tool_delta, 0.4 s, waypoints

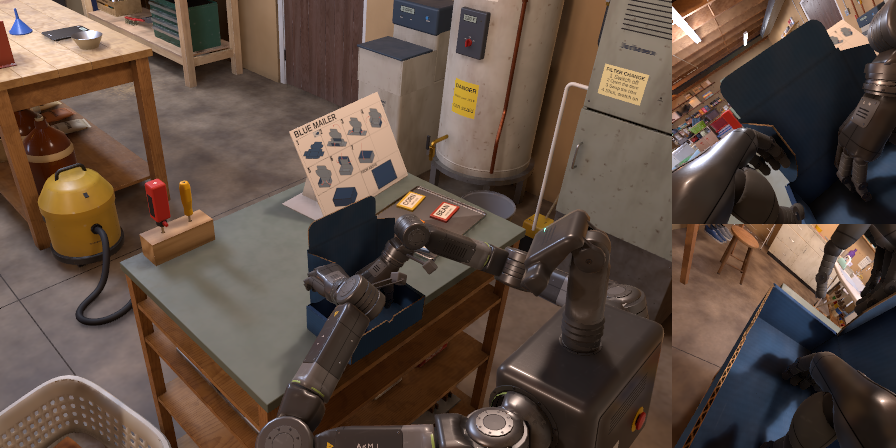R 103 998 1118, -3 100 3, -86 -1 -52, 79, tips 14 0 124, 21 94 126, 4 94 125, -13 97 122, -28 97 106. L 5 882 1035, -10 92 39, 45 39 -80, 47, tips 15 -14 124, 21 -73 124, 4 -80 125, -13 -80 122, -28 -82 109. Base. Camera 1874, 1 55 83, 100 -2 0

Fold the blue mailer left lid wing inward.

R501497515503501500504t501499500i500501500m500502501r500500500l500500500 L513462523514490505503t500500500i501493501r500500500l500500500 B500500500
